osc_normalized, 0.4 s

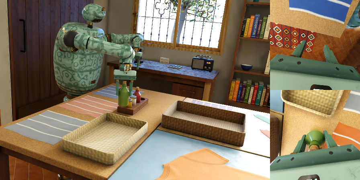R 609 -429 138, 9 -15 -99, -87 -50 -1, 55. L 373 228 155, -1 0 -100, -100 1 1, 60. Base. Camera 1133 -1570 505, -36 89 -26, 91 40 8

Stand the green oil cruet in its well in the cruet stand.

[-0.026, 0.503, 0.223, 0.000, 0.000, 0.000, 0.14, 0.000, 0.000, 0.000, 0.000, 0.000, 0.000, -0.09, 0.000, 0.000, 0.000]
